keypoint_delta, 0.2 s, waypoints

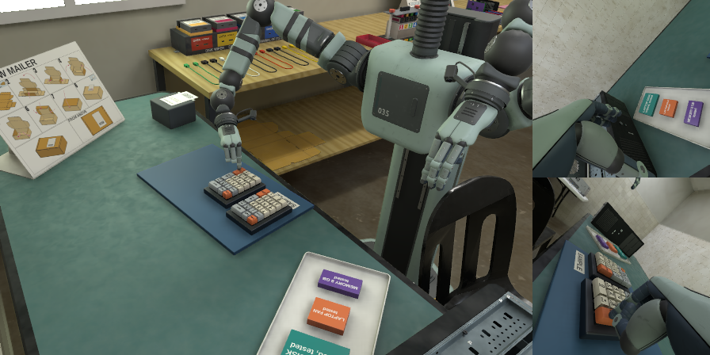R -68 631 1024, 14 94 -31, 13 -33 -94, 0, tips 18 37 68, 15 40 105, 5 37 62, -9 33 56. L 300 376 610, 0 100 0, 74 0 67, 81, tips 13 10 103, 18 -89 104, 3 -89 105, -11 -90 102. Base. Camera 686, 1 55 84, 100 -2 0

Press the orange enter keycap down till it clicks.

R500513500499501501499501501t500500500i500501500m500500500r500500500 L500501499500500499500500499 B500500500
